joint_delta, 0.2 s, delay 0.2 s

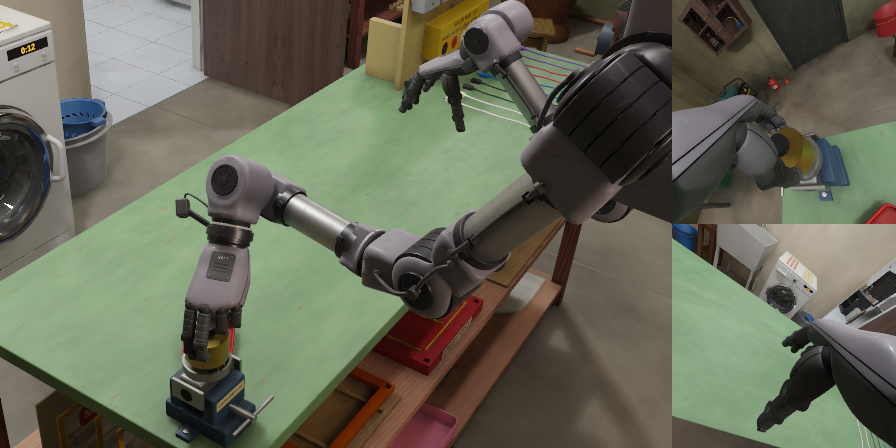R joints 17 1 113 1 -92 1, 530 -276 287, 0 0 -100, 100 0 0, 96, tips 15 -12 123, 26 105 124, 5 106 125, -16 106 122, -40 102 103. L joints 27 -6 65 -38 -109 113, 498 325 158, 0 0 -100, 45 -89 0, 54, tips 16 -12 124, 24 -82 125, 5 -82 125, -12 -43 56, -28 -40 51. Torso joints 658. Base. Camera -201 990 987, 50 -67 -55, -78 -62 6

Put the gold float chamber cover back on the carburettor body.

L500500487503511509485t502475495i499513499m500513497r500500500l500500500 B500500500
